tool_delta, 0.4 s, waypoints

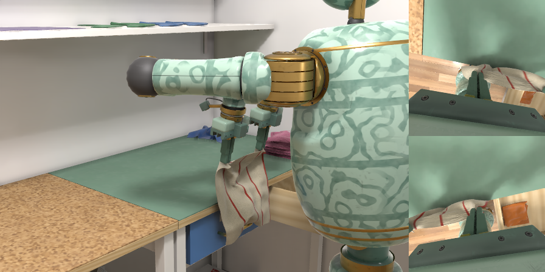R 172 391 1448, -13 98 11, 65 0 76, 2. L 60 391 1312, -12 99 11, 65 0 76, 2. Base. Camera 1312, 0 24 97, 100 0 0

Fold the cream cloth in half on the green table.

R535500527500502500502 L535500527500502500502 B500500500
